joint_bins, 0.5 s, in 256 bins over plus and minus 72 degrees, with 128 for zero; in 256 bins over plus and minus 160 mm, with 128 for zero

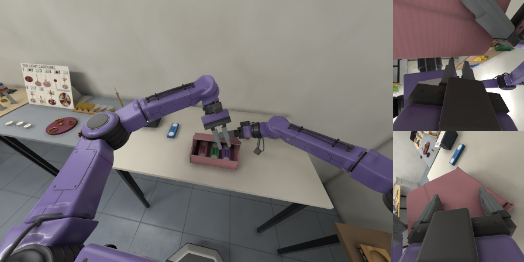R joints 98 40 71 85 -13 -44 -22, 600 -37 138, 15 85 -50, 71 -45 -54, 94. L joints 98 19 92 72 -4 -114 103, 466 -22 219, -52 -42 -74, 25 -91 35, 22. Torso joints 678. Base. Head 11 44. Camera 131 15 598, 71 14 -69, 19 -98 0

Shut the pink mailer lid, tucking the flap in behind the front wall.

122 121 131 114 132 122 124 255 127 125 127 123 129 126 126 61 128 128 128 128 128 128
